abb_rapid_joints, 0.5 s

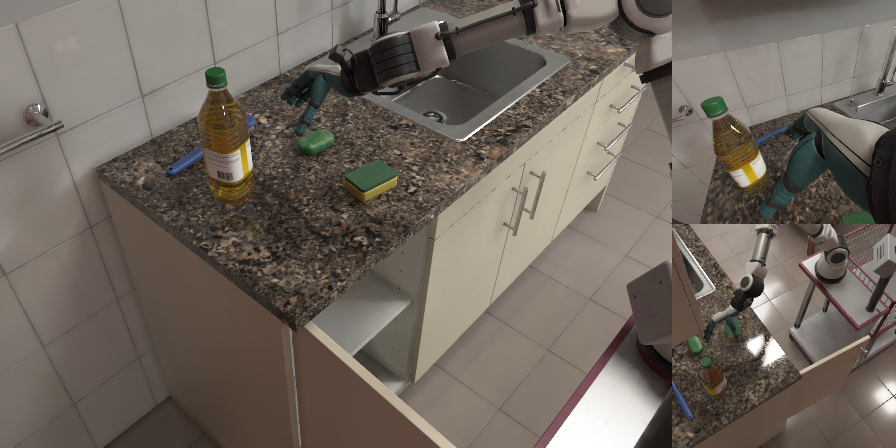R joints 28 40 62 94 88 -34 -52, 1000 89 1105, 36 56 -75, 84 -55 0, 96, tips 15 -12 123, 21 106 124, 4 106 125, -13 107 122. Camera 271 755 1728, 50 -54 -68, -73 -68 0
MoveAbsJ [27.9,39.7,62.3,94.3,88.0,-33.9,-52.1], vmax, fine, tool0;
g_MoveTo 96.0;
Set_thumb [15.0,-12.1,123.0];
Set_index [21.1,105.7,124.2];
Set_middle [4.0,106.4,125.3];
Set_ring [-12.5,106.8,121.6];

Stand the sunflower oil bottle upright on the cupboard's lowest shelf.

MoveAbsJ [24.0,40.8,59.9,89.0,89.1,-39.1,-50.9], vmax, fine, tool0;
Set_thumb [14.9,-12.0,123.1];
Set_index [21.1,105.6,124.3];
Set_middle [3.9,106.3,125.3];
Set_ring [-12.6,106.7,121.6];
